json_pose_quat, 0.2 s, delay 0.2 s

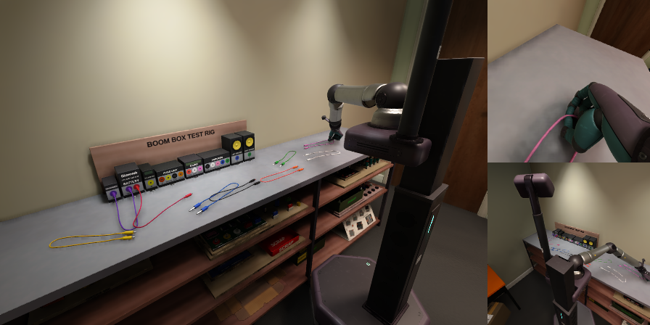R 618 -502 3, 34 0 -94, 0 -100 0, 0, tips 18 36 106, 20 49 107, 6 45 63, -10 43 56, -22 41 51. Base. Camera -312 961 515, 76 -53 -38, -59 -81 -3
{"arm": {"position": [0.618, -0.502, 0.003], "rotation": [0.001, -0.985, 0.001, -0.174], "gripper": 0.000, "thumb": [0.018, 0.036, 0.106], "index": [0.020, 0.049, 0.107], "middle": [0.006, 0.045, 0.063], "ring": [-0.010, 0.043, 0.056], "little": [-0.022, 0.041, 0.051]}, "base": [0.000, 0.000, 0.000]}

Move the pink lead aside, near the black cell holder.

{"arm": {"position": [0.617, -0.506, 0.001], "rotation": [-0.001, -0.985, 0.002, -0.175], "thumb": [0.018, 0.048, 0.100], "index": [0.021, 0.039, 0.101], "ring": [-0.011, 0.042, 0.056]}}
